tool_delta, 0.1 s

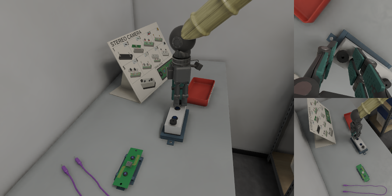R 106 416 637, -1 100 0, 4 0 -100, 35. Camera 498, -3 54 84, 100 5 0

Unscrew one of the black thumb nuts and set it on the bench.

R500500500500500552482
